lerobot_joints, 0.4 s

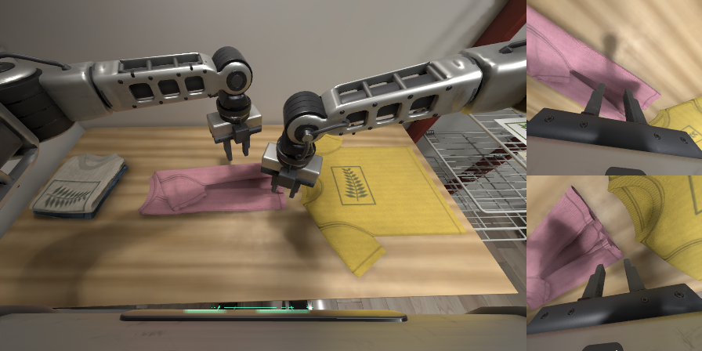R joints 94 26 -109 115 -94 70 -73, 350 -49 893, 1 6 -100, -31 -95 -6, 34. L joints 83 22 -90 91 82 -91 -86, 451 69 913, -1 6 -100, 43 -90 -6, 34. Torso joints 419. Base. Head 0 54. Camera 113 0 1282, 58 0 -81, 0 -100 0
{"right_j1.pos": 94.1, "right_j2.pos": 26.2, "right_j3.pos": -108.8, "right_j4.pos": 115.3, "right_j5.pos": -94.3, "right_j6.pos": 69.6, "right_j7.pos": -72.8, "right_grip.pos": 31, "left_j1.pos": 82.7, "left_j2.pos": 22.4, "left_j3.pos": -90.1, "left_j4.pos": 91.3, "left_j5.pos": 82.3, "left_j6.pos": -90.8, "left_j7.pos": -85.5, "left_grip.pos": 31, "t1.pos": 419.4, "forward.pos": 0.0, "left.pos": 0.0, "turn_left.pos": 0.0, "pan.pos": 0.1, "tilt.pos": 54.4}

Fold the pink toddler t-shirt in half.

{"right_j1.pos": 91.9, "right_j2.pos": 27.0, "right_j3.pos": -110.1, "right_j4.pos": 115.3, "right_j5.pos": -96.7, "right_j6.pos": 66.7, "right_j7.pos": -84.5, "right_grip.pos": 31, "left_j1.pos": 81.7, "left_j2.pos": 8.8, "left_j3.pos": -93.2, "left_j4.pos": 77.0, "left_j5.pos": 81.2, "left_j6.pos": -89.0, "left_j7.pos": -99.8, "left_grip.pos": 31, "t1.pos": 420.4, "forward.pos": -0.1, "left.pos": 0.0, "turn_left.pos": 0.0, "pan.pos": 0.1, "tilt.pos": 54.4}
